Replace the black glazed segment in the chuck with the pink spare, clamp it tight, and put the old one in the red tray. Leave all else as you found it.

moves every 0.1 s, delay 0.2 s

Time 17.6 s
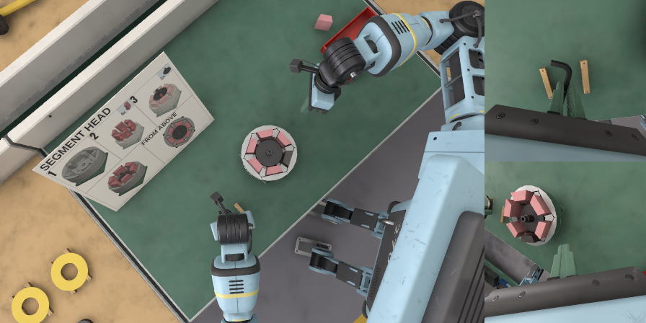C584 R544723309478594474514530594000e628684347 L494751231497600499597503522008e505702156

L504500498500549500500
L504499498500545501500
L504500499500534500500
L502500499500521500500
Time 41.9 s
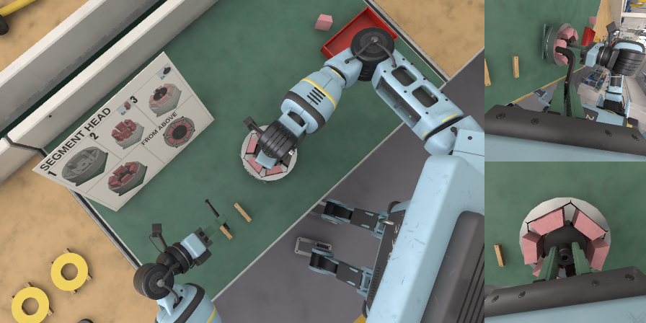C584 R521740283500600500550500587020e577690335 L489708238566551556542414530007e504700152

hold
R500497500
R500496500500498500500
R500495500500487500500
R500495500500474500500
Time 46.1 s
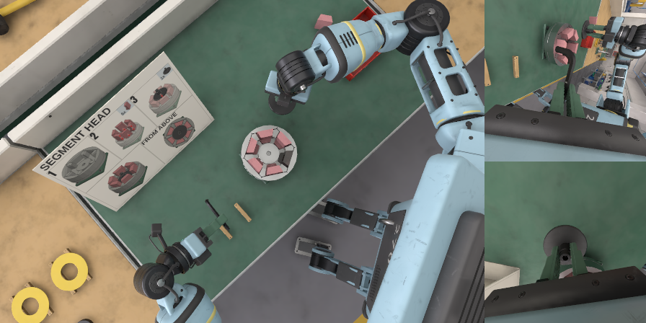C584 R531736321500600499594500467019e603681347 L489709238566551556542414530007e504700152

R500531500
R501522500
R501513500
R500505499
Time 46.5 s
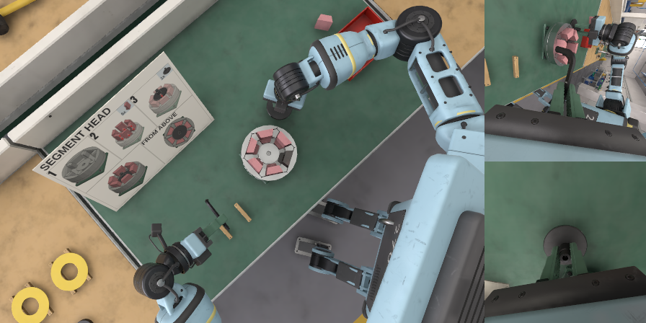C584 R531752321500600500594500467019e603686346 L489708238566551556542414530007e504700152

R500502499500501500517
hold
hold
R500500500
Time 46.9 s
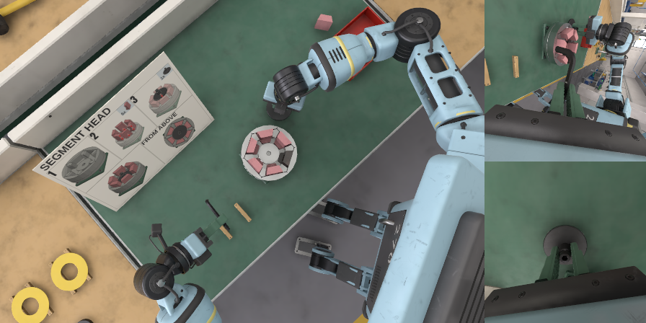C584 R531754321500600500594500466029e603688345 L489708238566551556542414530007e504700152

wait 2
R500493500
R500484500
R500471500
R500460500
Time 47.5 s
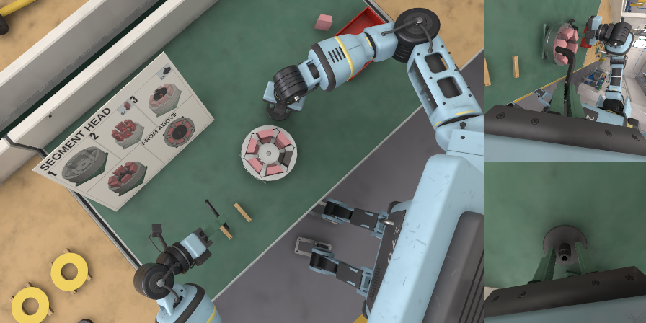C584 R531753321500600500594500466036e603687345 L489709238566551556542414530007e504700152

R501454498
R501455493499500500504
R502466478496500501500e497488502
R504479464494500502500
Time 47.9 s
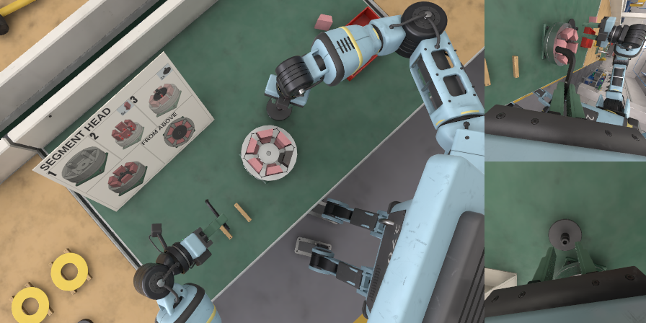C584 R532735320500600499594500466036e603681347 L489708238566551556542414530007e504700152

R505487454493500502500
R505489449493499503500
R505491447492499503500
R505492449492500502503
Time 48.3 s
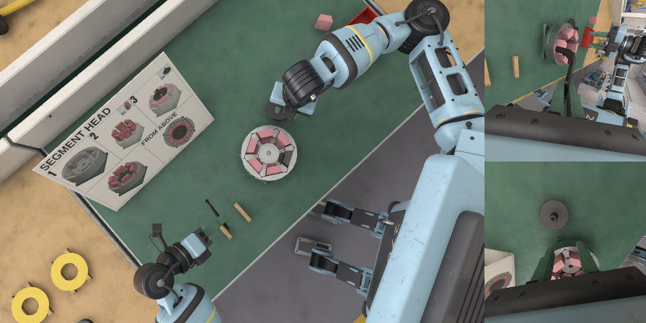C584 R533727307497600492594500466040e602680347 L489708238566551556542414530007e504700152

R504498458493500502500
R502505469495500501495
R500509483
R499510493499500500500
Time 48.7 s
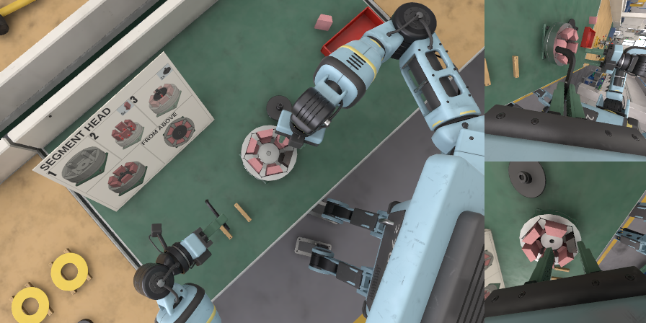C584 R535724286493598482594500467043e596682345 L489708238566551556542414530007e504700152

hold
R500502500
hold
hold
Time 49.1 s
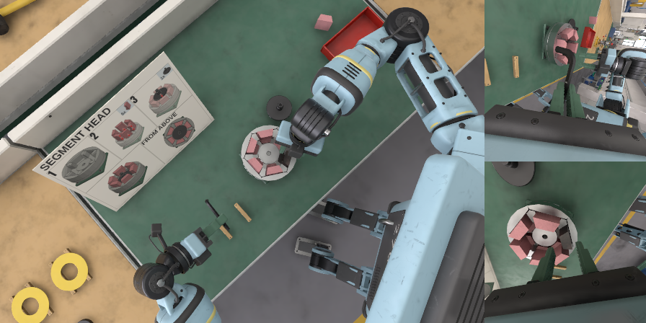C584 R535727281493598480594500467038e594685344 L489709238566551556542414530007e504700152

R500505499500500500503
R500512498500500500496
R500519497
R499524496500499501500
R498525495e498507497
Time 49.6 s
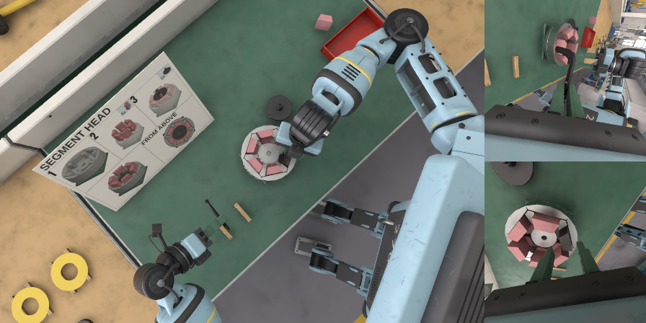C584 R535730281493598480594500467037e594686344 L489708238566551556542414530007e504700152

R498522495
R499513497
hold
hold
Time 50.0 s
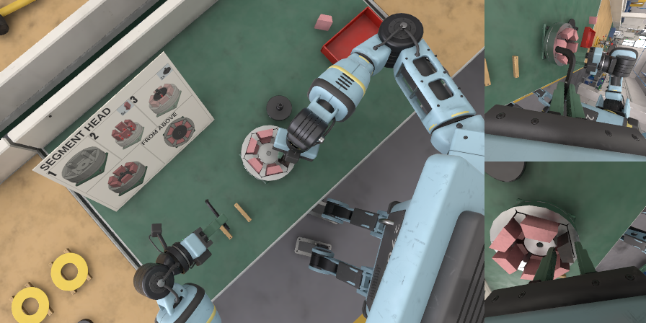C584 R534740279493598480595500467034e593689343 L489708238565551556542414530007e504700152

R500499500500500500466
hold
hold
hold
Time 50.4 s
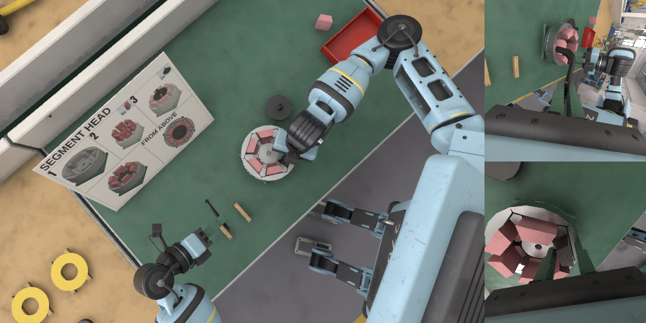C584 R534741278493598480595500467028e593690342 L489708238566551556542414530007e504700152

R500499500
R500493500
R500485500
R500481501
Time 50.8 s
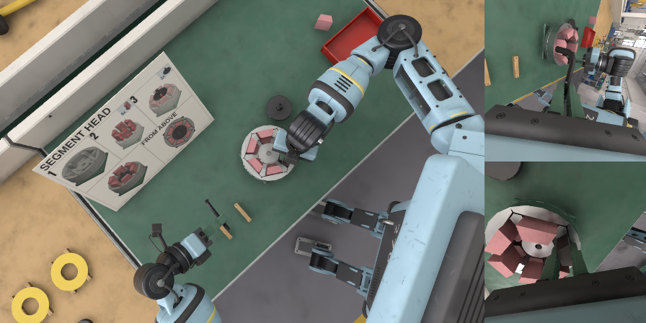C584 R534741278493598480595500467019e593690342 L489709238566551556542414530007e504700152

R500479500
R500474500
R501470500
R500474500
